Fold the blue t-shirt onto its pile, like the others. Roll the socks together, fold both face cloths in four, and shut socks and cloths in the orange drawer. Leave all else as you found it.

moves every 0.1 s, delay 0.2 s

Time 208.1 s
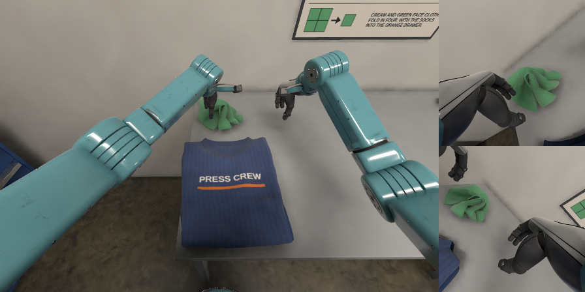C548 R553599377500600501491499600046t515517624i521578625m504578625e581579291 L492606386501600500515500401045t515483625i521423626m504423625e457563299 E500549

R500520499e497528502 L500520499e503534500
R500514499e498525504 L500514499e503531501
Re498518504 Le503524501
R500499500
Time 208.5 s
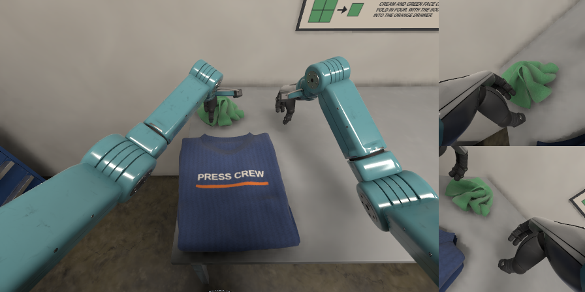C548 R553600373500600500491500600046t515517624i521578625m504578625e580582288 L492606382501600500515500401045t515483625i521423626m504423625e458569296 E500549

hold
R500499500501500500500
R499502500 L500501500
Lt500497500i500503500m500502500
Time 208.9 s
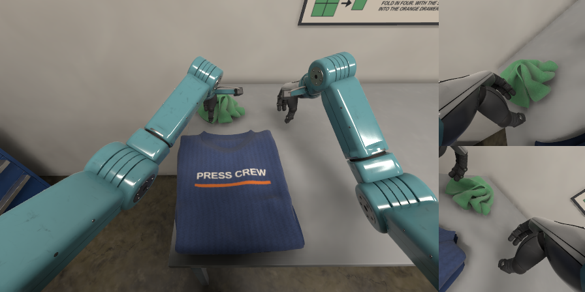C548 R554597372500600501491499600046t515517624i521578625m504578625e580581287 L492604381500600500515500401045t515483625i521423626m504423625e458569295 E500549

L501503503500499500500t501496500m500501500
L502507505501497501500t501487498i500508499m500504499
L503511507501496501500t500498500i500502500m500501500e506489503
L503513507501495501500t500502500m500502500e506486504
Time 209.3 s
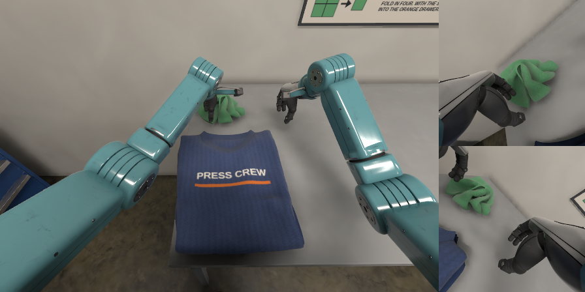C548 R553597372500600501491499600046t515517624i521578625m504578625e580581287 L492605382500600500516500401040t515480624i521426626m504424625e460567295 E500549

L502512505501496500500e504491503
L501512502501498500500i500499500e501499500
L500513500501499500500e499503499
L500512500e499503499
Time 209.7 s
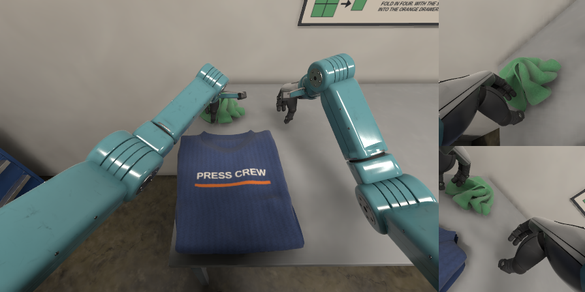C548 R553597372500600501491499600046t515517624i521578625m504578625e580581287 L493610384499600501522501402037t515479624i521427626m504427625e461564296 E500549

L500509500501500500500e499502499
L500506500e498501500
hold
L500503500500500500500
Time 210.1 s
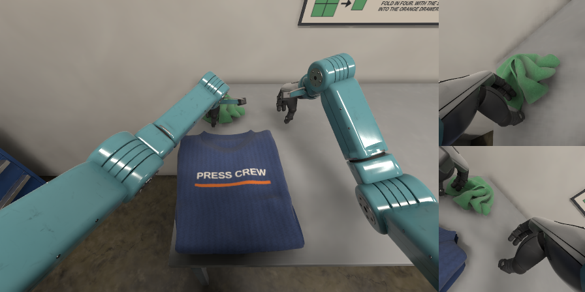C548 R553597372500600501491499600046t515517624i521578625m504578625e580581287 L493614384499600503523503403038t515480624i521427625m504427625e461564296 E500549

hold
Li500499500
Lt500498500i500502500m500501501
Lt500495500i500505500m500504500
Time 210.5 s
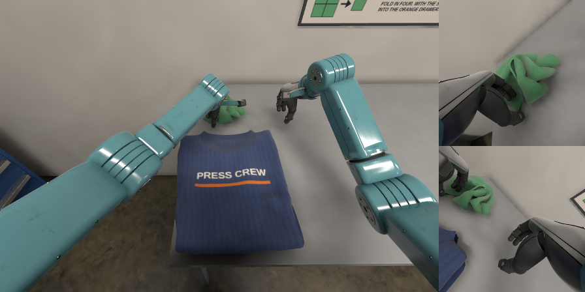C548 R553597372500600501491499600046t515517624i521578625m504578625e580581287 L493614384499600504523504403037t515480624i521428625m504427625e461564296 E500549

L500502499
Lt500496500i500505500m500505500
Lt500496500i500505500
Li500505500m500504500
Lt500496500i500505500m500504500
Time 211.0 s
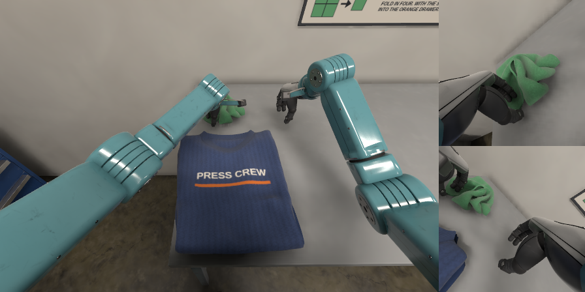C548 R553597372500600501491499600046t515517624i521578625m504578625e580581287 L493614384499600504522504403028t515475624i521432625m504432625e461565296 E500549

Lt500496500i500506500m500504501
Lt500496500i500506500m500504501
Lt500496500i500506499m500505500
Lt499496500i500507500m500505500
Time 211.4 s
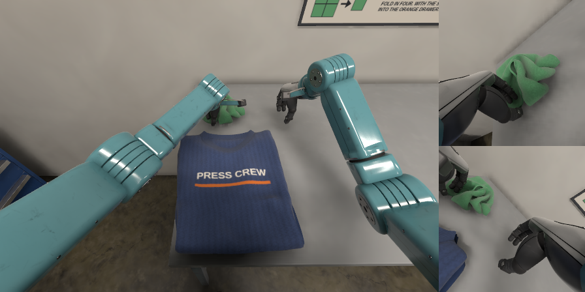C548 R553597372500600501491499600046t515517624i521578625m504578625e580581287 L493614384499600504522504403020t516471624i521437626m504436625e461565296 E500549

Lt499496500i500506500m500505500
Lt500496500i500506500m500505500
Lt500495500i500507499m500505500
Lt500495500i500507499m500505500
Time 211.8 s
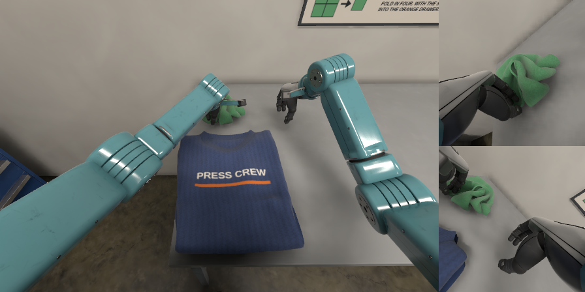C548 R553597372500600501491499600046t515517624i521578625m504578625e580581287 L493614384499600504522504403008t515466624i521444626m504442625e461565296 E500549

Lt500495500i500507498m500505500
Lt500493500m500505500
Lt500497499i499503499m500506500
Li499501500m500504500
